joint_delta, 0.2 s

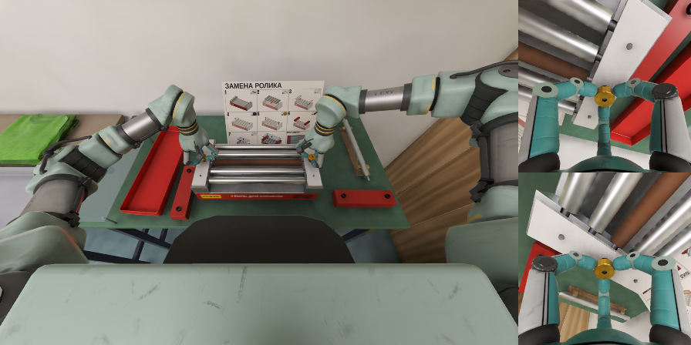R joints 97 36 -118 102 -111 77 -143, 492 -198 134, 0 0 -100, 100 10 0, 27, tips 0 -22 132, 18 11 132, -19 10 132. L joints 61 39 -63 102 -155 126 156, 493 212 134, 0 -1 -100, -82 57 0, 27, tips 0 22 132, 19 -9 132, -18 -12 132. Torso joints 438. Base. Head 0 57. Camera 97 0 659, 54 0 -84, 0 -100 0

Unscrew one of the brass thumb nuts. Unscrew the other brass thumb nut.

R501500499500502499484506t500497500i502501500m498501500 L499499502498497503512504t500502500i501499500m498500500 B500500500 E500500
